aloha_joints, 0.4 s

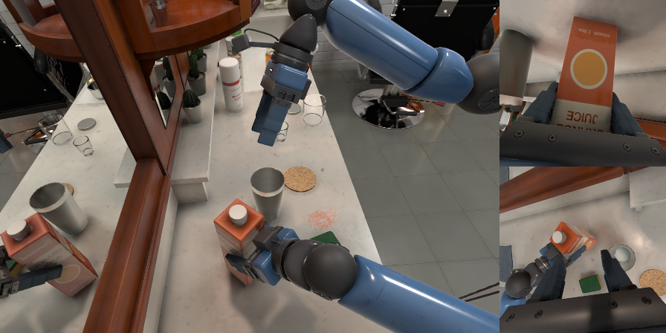R joints -8 42 77 28 -100 169, 686 -29 1180, 20 50 -84, 51 -79 -34, 56. L joints -8 14 76 14 -40 -18, 682 102 976, 74 -25 -62, 32 95 0, 73. Torso joints 830. Camera 536 352 1526, 30 -61 -73, -92 -38 -6
[-0.132, 0.240, 1.334, 0.241, -0.693, -0.311, 0.77, -0.133, 0.731, 1.340, 0.495, -1.740, 2.951, 0.60, 0.830]

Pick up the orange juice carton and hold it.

[-0.132, 0.235, 1.381, 0.232, -0.734, -0.298, 0.74, -0.134, 0.727, 1.348, 0.495, -1.743, 2.954, 0.60, 0.830]
